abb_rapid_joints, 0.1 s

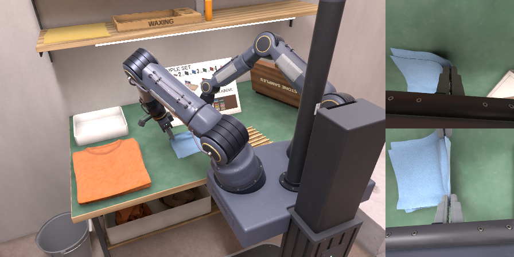R joints -21 72 4 71 -6 37 -63, 529 114 866, -1 35 -94, 100 1 0, 4. L joints 22 53 10 84 -12 44 -96, 529 238 868, 0 -34 -94, 100 1 0, 2. Torso joints 591. Base. Camera -533 509 1614, 79 -28 -55, -36 -93 -4
T_ROB_R: MoveAbsJ [-20.7,71.8,4.4,71.1,-6.5,37.3,-63.3], vmax, fine, tool0;
T_ROB_R: g_MoveTo 3.6;
T_ROB_L: MoveAbsJ [21.8,52.9,10.5,84.2,-12.3,43.6,-96.0], vmax, fine, tool0;
T_ROB_L: g_MoveTo 1.6;
Set_torso [590.9];
Set_base [0.0,0.0,0.0];

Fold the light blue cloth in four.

T_ROB_R: MoveAbsJ [-20.6,71.6,4.5,71.6,-6.6,36.7,-63.3], vmax, fine, tool0;
T_ROB_R: g_MoveTo 6.0;
T_ROB_L: MoveAbsJ [22.1,52.7,10.7,84.5,-12.3,43.3,-96.1], vmax, fine, tool0;
T_ROB_L: g_MoveTo 0.0;
Set_torso [591.9];
Set_base [0.0,-0.1,0.0];
